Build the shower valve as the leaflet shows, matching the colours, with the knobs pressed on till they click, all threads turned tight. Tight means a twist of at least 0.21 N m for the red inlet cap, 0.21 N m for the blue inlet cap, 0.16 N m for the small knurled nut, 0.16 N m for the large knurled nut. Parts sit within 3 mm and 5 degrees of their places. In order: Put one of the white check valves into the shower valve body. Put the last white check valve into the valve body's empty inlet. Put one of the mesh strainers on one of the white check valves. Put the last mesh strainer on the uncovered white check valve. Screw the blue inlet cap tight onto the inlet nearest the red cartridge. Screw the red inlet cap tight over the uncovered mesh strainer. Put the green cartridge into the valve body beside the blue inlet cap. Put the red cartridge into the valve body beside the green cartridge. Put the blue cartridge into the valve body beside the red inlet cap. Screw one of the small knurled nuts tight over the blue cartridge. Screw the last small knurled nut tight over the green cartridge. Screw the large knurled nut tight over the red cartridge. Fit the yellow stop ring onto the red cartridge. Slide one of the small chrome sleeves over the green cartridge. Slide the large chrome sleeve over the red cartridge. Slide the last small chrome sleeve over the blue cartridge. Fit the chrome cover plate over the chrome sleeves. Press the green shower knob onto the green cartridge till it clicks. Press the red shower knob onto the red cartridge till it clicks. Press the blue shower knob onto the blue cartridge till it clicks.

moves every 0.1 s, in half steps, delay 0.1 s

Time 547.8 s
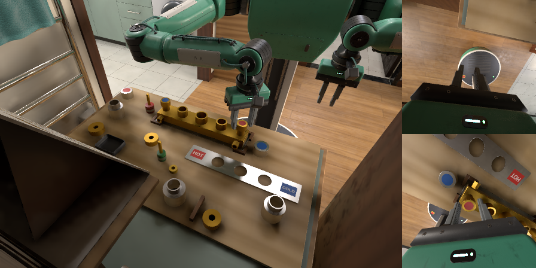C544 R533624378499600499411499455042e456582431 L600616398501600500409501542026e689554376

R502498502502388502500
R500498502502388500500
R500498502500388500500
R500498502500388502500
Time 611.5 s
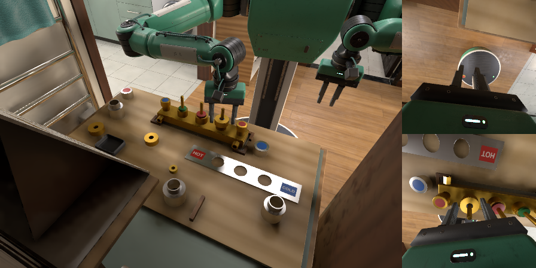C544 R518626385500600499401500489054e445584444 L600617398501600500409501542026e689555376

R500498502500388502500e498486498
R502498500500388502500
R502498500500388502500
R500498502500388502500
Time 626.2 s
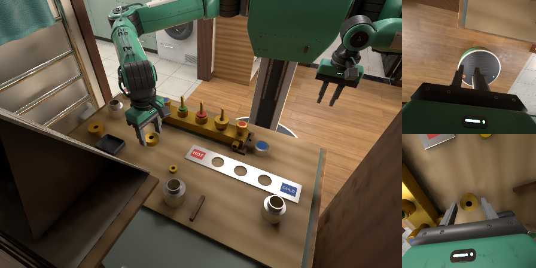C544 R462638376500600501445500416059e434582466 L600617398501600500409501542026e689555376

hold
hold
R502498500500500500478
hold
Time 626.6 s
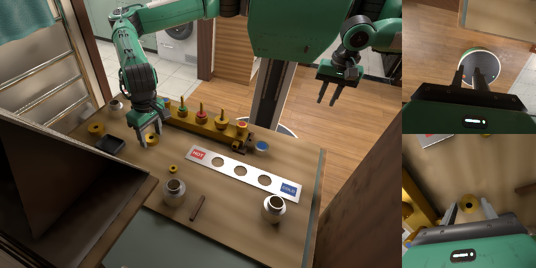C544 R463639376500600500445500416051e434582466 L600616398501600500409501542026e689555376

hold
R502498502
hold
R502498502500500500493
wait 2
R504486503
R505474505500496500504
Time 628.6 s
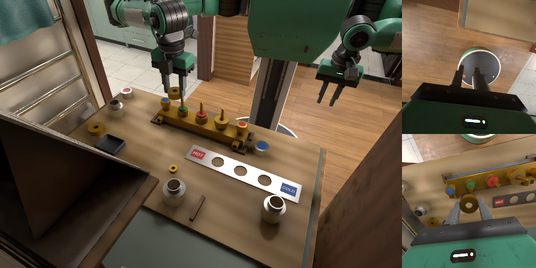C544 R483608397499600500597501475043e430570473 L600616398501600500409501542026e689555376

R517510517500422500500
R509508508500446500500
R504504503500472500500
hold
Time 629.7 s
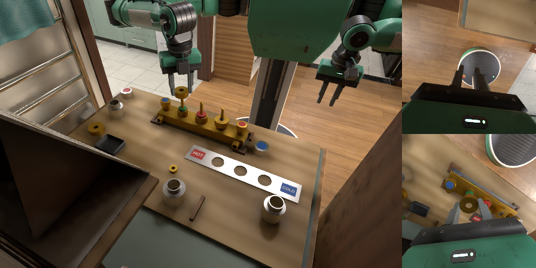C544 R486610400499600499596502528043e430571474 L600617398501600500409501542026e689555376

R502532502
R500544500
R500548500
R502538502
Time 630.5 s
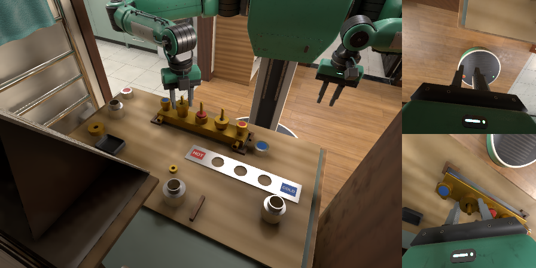C544 R486624400499600499596502528043e430576475 L600616398501600500409501542026e689555376

R502506502
hold
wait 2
R500500502
R500502502500506500500
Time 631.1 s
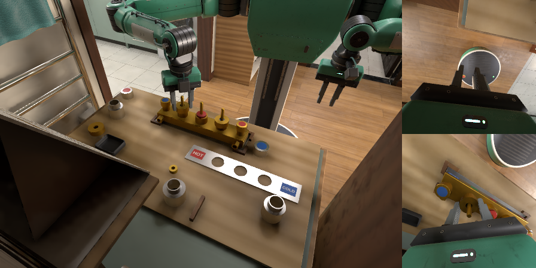C544 R486625400499600499596502528043e430577475 L600617398501600500409501542026e689555376

R502502502500538500500
R500500502500574500500
R502500502500596500500e501498494
R502500502500606500500
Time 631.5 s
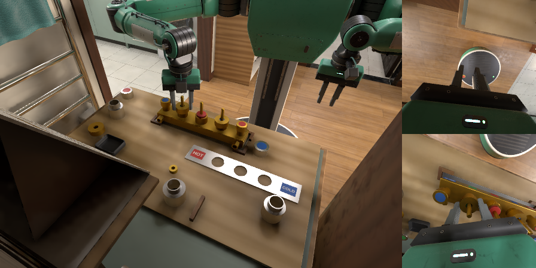C544 R486625400499600500599501490043e430577475 L600617398501600500409501542026e689555376

R502500502498610500500
R502500502498612500500
R502500502500612500500
R502500502500610498500e500504498
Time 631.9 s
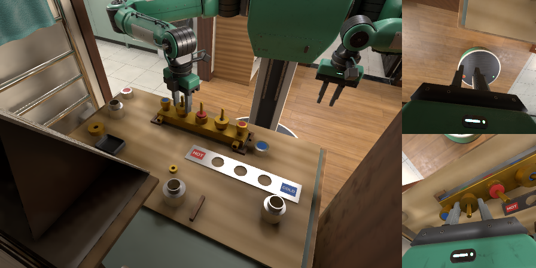C544 R486625400499600499558500418043e430578475 L600616398501600500409501542026e689555376

R502500502500610498500
R502500502500612500500
R502500502500612500500e501502496
R502500502498610498500
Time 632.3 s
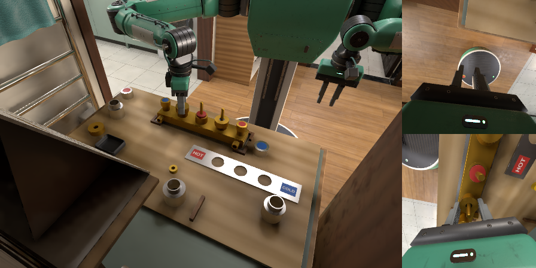C544 R486625400498600499476499403043e430578475 L600616398501600500409501542026e689555376

R502500502498610498500
R502500502500612498500
R502500502498610498500e503504496
R502500500498610500500
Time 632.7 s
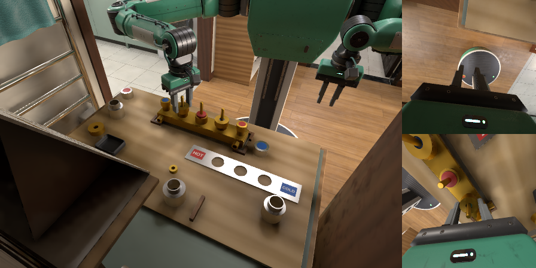C544 R486625400499600499411499454043e430579475 L600617398501600500409501542026e689555376

R500500500500610500500
R500500502498612498500e500502500
R500500502498612500500
R500500502498610500500
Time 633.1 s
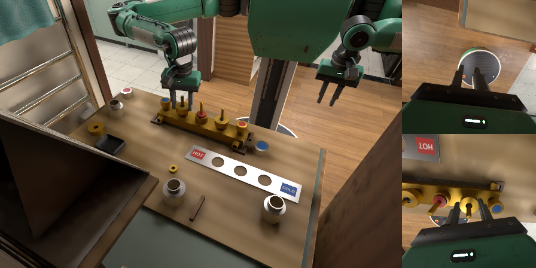C544 R486625400499600499407499537043e431580475 L600617398501600500409501542026e689555376

R500500500498610500500
R500500502498610500500
R500500502498610500500e500500498
R500500502498610498500
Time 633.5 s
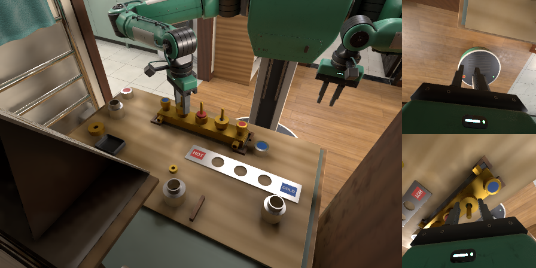C544 R486625400498600499467500594043e431581475 L600617398501600500409501542026e689555376

R500500502498602498500
R500500502498588500500
R500500502500552500500
R500500502500518500500
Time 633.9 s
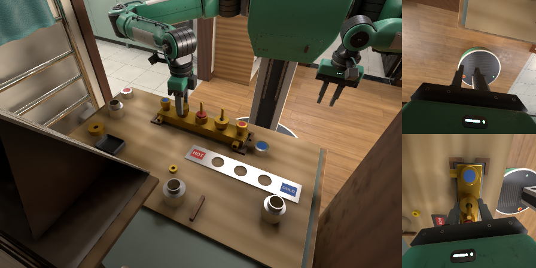C544 R486625400499600499536501593043e431582475 L600617398501600500409501542026e690555376

hold
hold
R500498502500500500500
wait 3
R502498502500500500500
hold
hold
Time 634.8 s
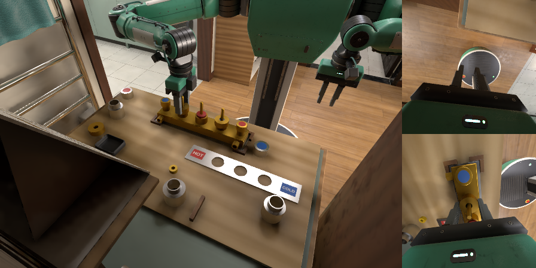C544 R486626400499600499540501592043e431582475 L600617398501600500409501542026e689555376

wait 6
R500498502500460502511
R500500502500420502500
R500500502502402502500
R502498500502394502500
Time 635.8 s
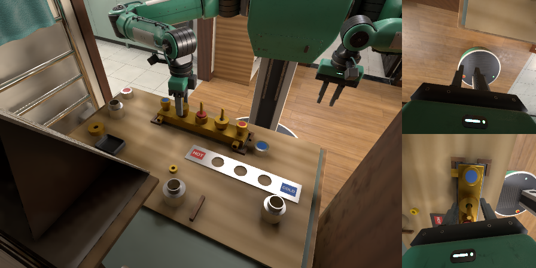C544 R486626400499600499502501600054e431582475 L600616398501600500409501542026e689555376

R502498500502390502500e501494494
R502498502502392502500
R502496502500392500500
R502498500502390500500
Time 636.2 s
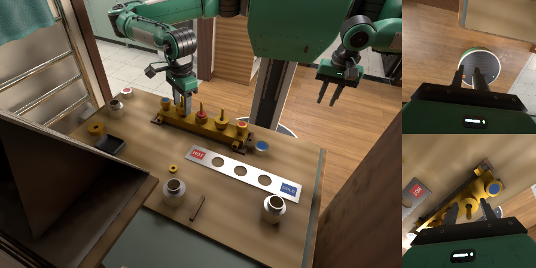C544 R486626400498600499427499568054e431581475 L600617398501600500409501542026e689555376

R502500500502390502500e498492498
R502498502502392502500
R500496502502392502500
R500498502502390502500
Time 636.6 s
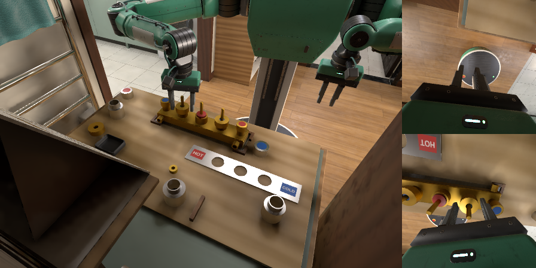C544 R486626400498600499400498490054e431580475 L600616398501600500409501542026e689555376

R502498502502390500500
R502498502502390500500
R502498500500392502500e498492500
R502498500500392502500
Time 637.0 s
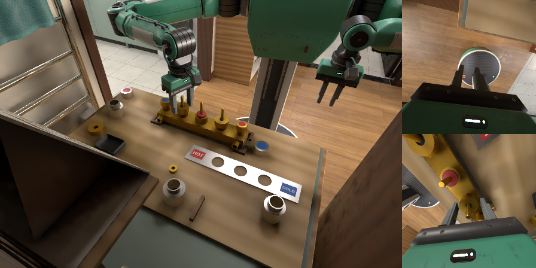C544 R486626400499600500442499419054e430579475 L600617398501600500409501542026e689555376

R502498502502392502500
R502498502502390502500
R502498500500390502500
R502498500500390500500e500494498
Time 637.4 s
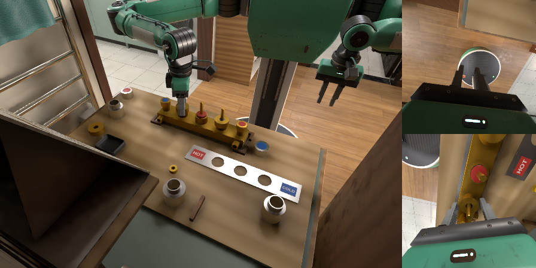C544 R486626400498600500522500402054e430579475 L600616398501600500409501542026e689555376

R500498502502390500500
R500498502502392502500
R502498502500392502500
R502498502500392502500e500494498
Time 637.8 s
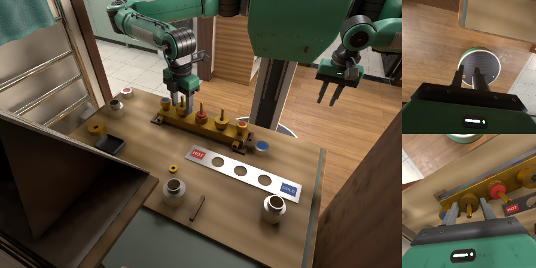C544 R486626400498600500587501451054e430578475 L600617398501600500409501542026e689555376

R502498502502400502500
R502498502502414500500
R502498500500448500500
hold
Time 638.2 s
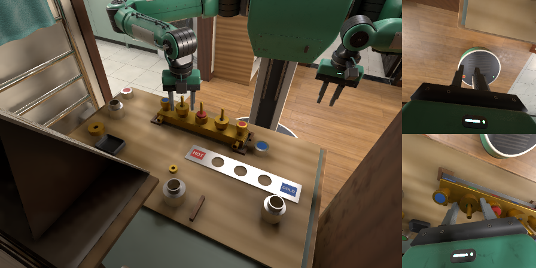C544 R486626400498600500598502519054e430577475 L600617398501600500409501542026e689555376

hold
hold
R502498502500504500483
R502498502500514500500
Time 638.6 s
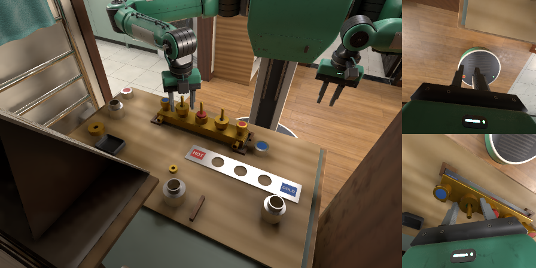C544 R486626400498600499598502522054e430577475 L600616398501600500409501542026e689555376

R500498502500544500500
R500498502500576500500
R502498502498596500500e500500498
R502500502498606500493
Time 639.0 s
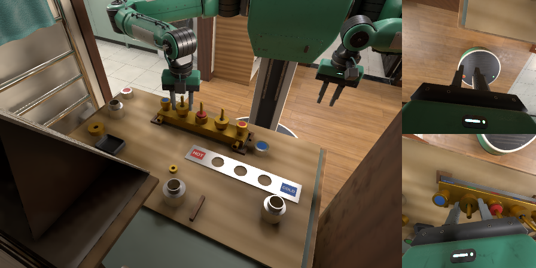C544 R486626400498600500598502479043e430578475 L600617398501600500409501542026e690555376

R502500502498608500504
R500498502500610498500
R500498502500610498500e500504498
R500498502498610500500
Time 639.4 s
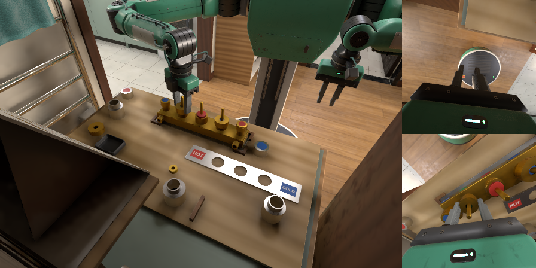C544 R486626400499600500550500414043e430579475 L600617398501600500409501542026e689555376

R500498502498610500500
R502498502500610500500e501498494
R502498502500610500500
R502498502498610498500
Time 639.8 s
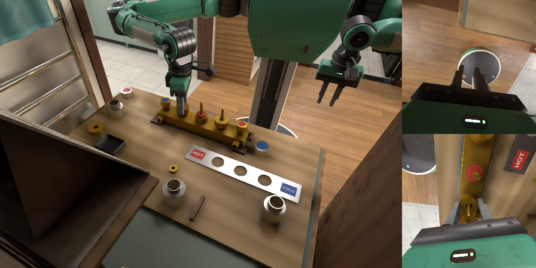C544 R486626400498600499468499405043e430579475 L600617398501600500409501542026e689555376

R500498502498610498500
R500498502498608500500
R500498502498610500500
R500498502498610498500e503502496
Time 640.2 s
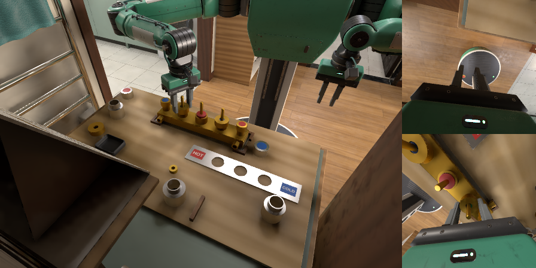C544 R486626400499600499408498461043e431580475 L600616398501600500409501542026e689555376

R500498502498610498500
R500498502498610500500
R500498502500610500500
R500498500500610498500e501502496
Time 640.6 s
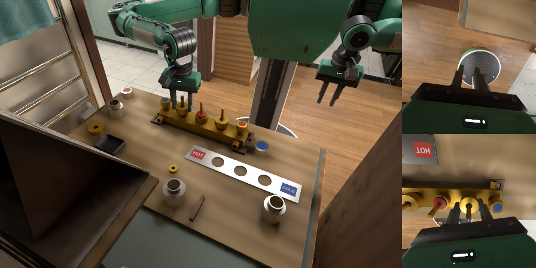C544 R486626400499600499410499543043e431581475 L600617398501600500409501542026e690555376

R500498500498610500500
R500498502498610500500
R500498502498610500500
R500498502498608500500
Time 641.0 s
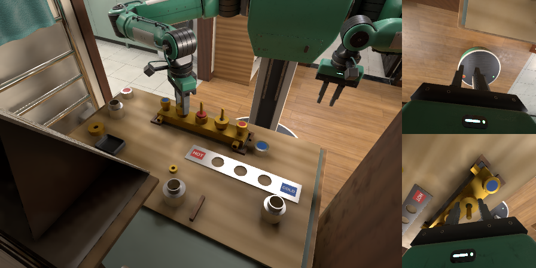C544 R486626400499600499473500596043e431582475 L600617398501600500409501542026e689555376

R500498502498602500500e500502498
R500498502498586500500
R500498502500550500500
R500498502500516500500
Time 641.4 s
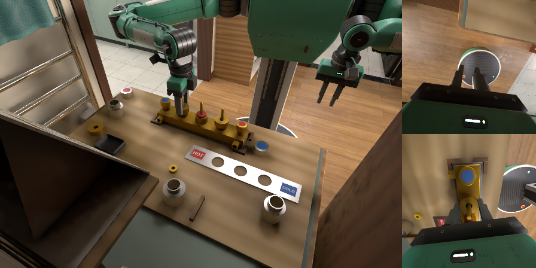C544 R486626400499600499541501591042e431583475 L600617398501600500409501542026e689555376

hold
hold
R502498502500462502512
R502498502502420502500
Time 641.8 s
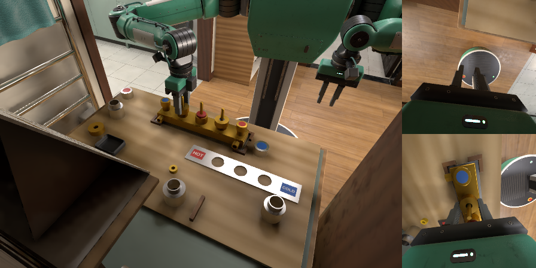C544 R486626400498600499540501592044e431583475 L600617398501600500409501542026e689555376

R502498502502400500500e498492500
R502500500502392500500
R502498500502390502500
R502498500500388502500
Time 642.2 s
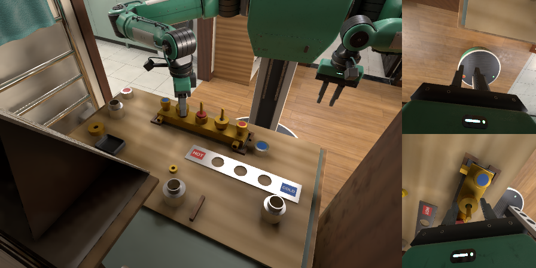C544 R486626400499600500464500593054e431582475 L600616398501600500409501542026e689555376

R502498502500388502500
R502498502502388502500e498490498
R502498502502388502500
R500498502502388502500
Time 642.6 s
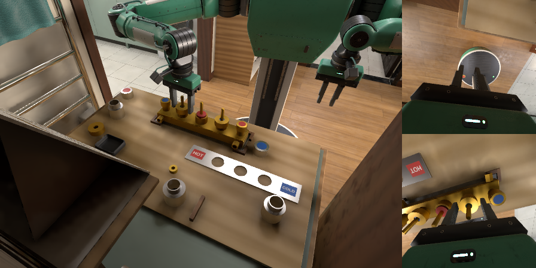C544 R486626400498600499406499533054e431580475 L600617398501600500409501542026e689555376

R500498502502388502500
R502498502502388502500
R502498500502390502500
R502498500502388502500e501492494
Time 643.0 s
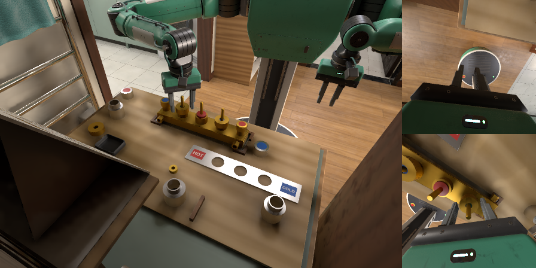C544 R486626400499600499414498450054e431580475 L600616398501600500409501542026e689555376

R502498502502388502500
R502498502502388500500
R502498502502390500500
R502498500500390502500
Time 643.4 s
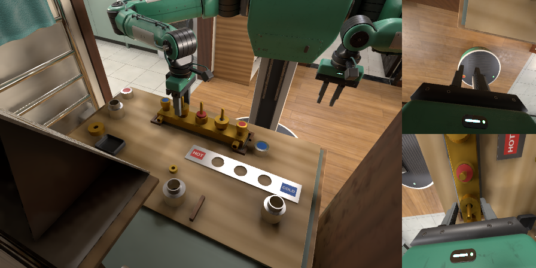C544 R486626400499600500482500402054e430579475 L600617398501600500409501542026e689555376

R502498500500388502500e501494496
R502498502502388502500
R500498502502388502500
R502498502502388502500
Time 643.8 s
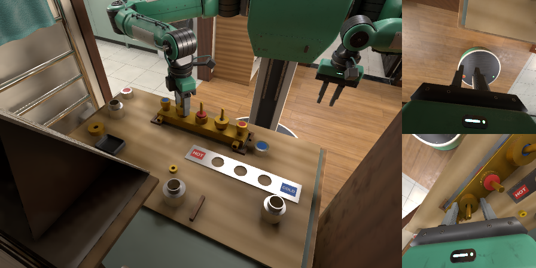C544 R486626400498600500563501422054e430578475 L600617398501600500409501542026e689555376

R502498502500390500500e500496500
R502498502500390500500
R500498502502398502500
R502498500502412502500
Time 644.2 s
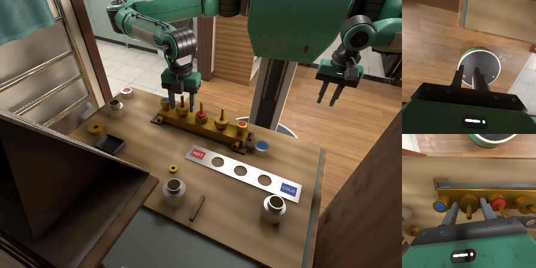C544 R486626400498600499600502496054e430578475 L600616398501600500409501542026e689555376

R502498500500448500500
hold
R502498502500498500500
hold
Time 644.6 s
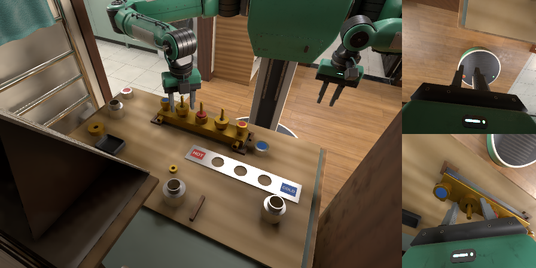C544 R486626400498600499596502528054e430578475 L600617398501600500409501542026e689555376

R502498502500500500483
R500498502500504500500
R502498502500514500500e501496496
R502498502500546500500
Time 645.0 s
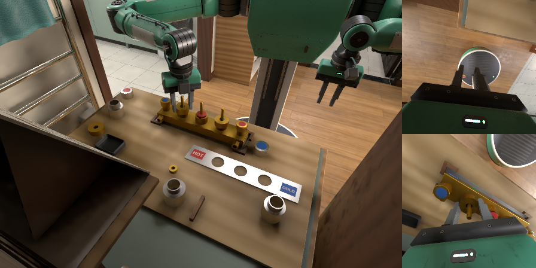C544 R486626400498600500597502526044e430577475 L600617398501600500409501542026e689555376

R502498502498576500492
R502498502498596500500
R502498502498608500500e500502498
R502498502500612500500
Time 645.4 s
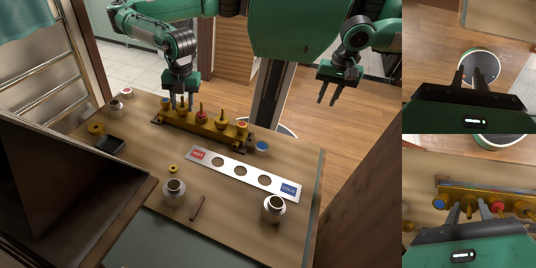C544 R486626400499600499594501465044e430578475 L600616398501600500409501542026e689555376

R502498502500610500500
R502498502500610500500
R502498502500612500500e501498494
R502498502500612500500
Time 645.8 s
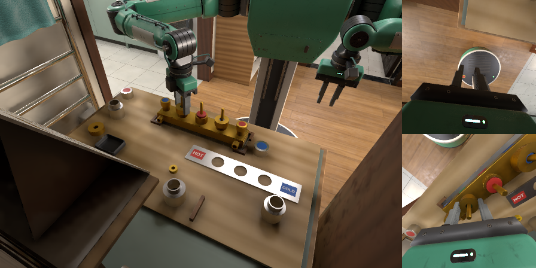C544 R486626400499600499535500406044e430578475 L600617398501600500409501542026e689555376

R502498502500610500500
R502498502500610500500
R502498502498612498500
R502498502498612498500
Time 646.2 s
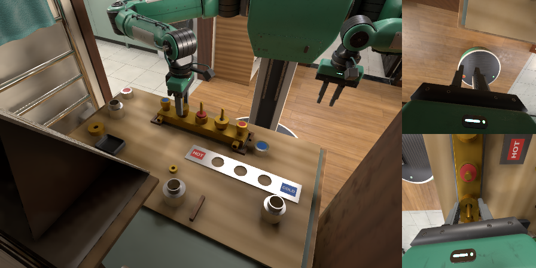C544 R486626400498600500452499412044e430580475 L600617398501600500409501542026e689555376

R502498502498612498500e500500500
R502498502498612500500
R502498502498612500500
R502498502498610500500
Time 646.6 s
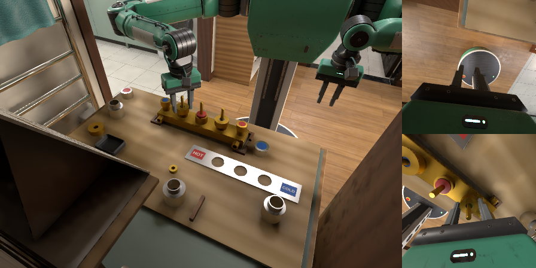C544 R486626400499600499402499480044e431580475 L600617398501600500409501542026e689555376

R502498502498610500500
R502498502498612500500e501500496
R502498502500612500500
R502498502500610498500
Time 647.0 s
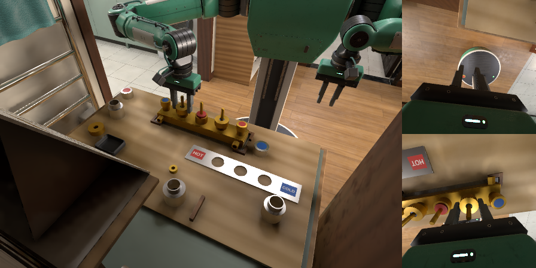C544 R486626400499600499421500561044e431581475 L600617398501600500409501542026e689555376

R502498502498610500500
R502498502498612500500
R502498502498610498500e503504496
R502498502498602498500
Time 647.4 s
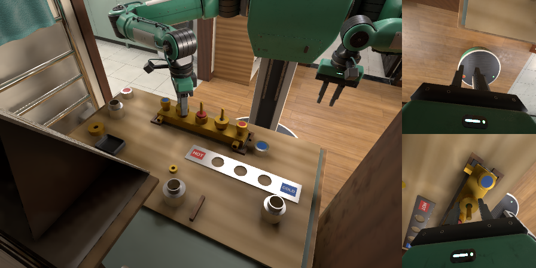C544 R486626400498600499494501600044e431582475 L600616398501600500409501542026e689555376

R502498502498588498500
R502498502500552500500
R502498502500516500500
hold
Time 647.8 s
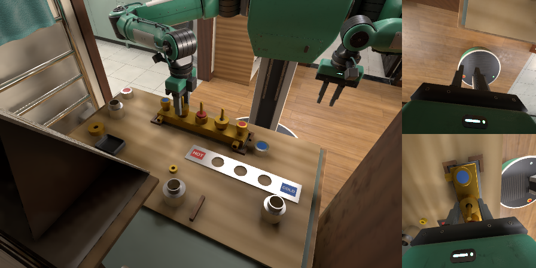C544 R486626400498600499545501589044e431583475 L600617398501600500409501542026e689555376

hold
R502498502500460500511
R502498502500420502500e498490500
R502498502502398502500
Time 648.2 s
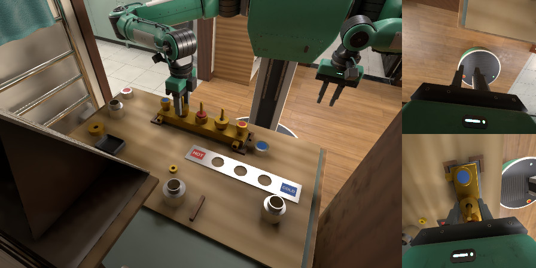C544 R486626400498600499525501597054e431582475 L600617398501600500409501542026e689555376

R502498500502390500500
R502498500502386500500
R500498502502384502500
R502498502502384502500e498490498
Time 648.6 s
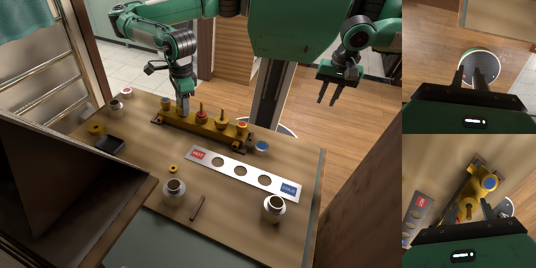C544 R486626400499600499444500583055e431582475 L600616398501600500409501542026e689555376

R502498502502386502500
R502498502502386502500
R500498500502386500500
R500498500502386500500
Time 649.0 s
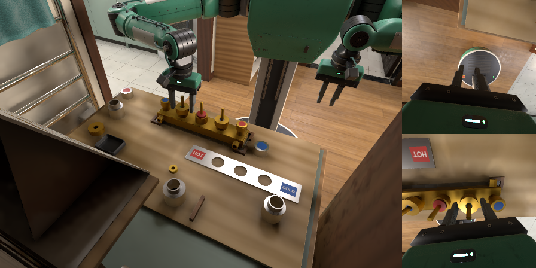C544 R486626400499600499400499509055e431580475 L600616398501600500409501542026e689555376

R502498502500384502500
R502498502500384502500e500494498
R502498502502386502500
R502498502502386502500
